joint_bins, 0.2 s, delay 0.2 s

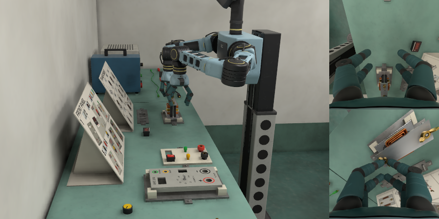R joints 77 30 -83 115 80 -95 27, 379 -52 113, 0 0 -100, 56 83 0, 5, tips 18 -7 130, 19 15 131, -19 7 127, -19 -7 127. L joints 78 70 -74 131 -90 96 60, 363 236 161, 0 0 -100, 100 -1 0, 55, tips 19 36 131, 19 -35 131, -19 -35 131, -19 36 131. Torso joints 728. Base. Camera 582 1778 635, -9 -95 -31, -100 10 1

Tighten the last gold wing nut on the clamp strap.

128 129 128 129 128 128 128 41 128 126 128 128 126 128 128 128 128 128 128 128 128 128 128 129 128 128 129 128 128 128 128 128 128 128 128 128 128 128 128 128 128 128 128 128
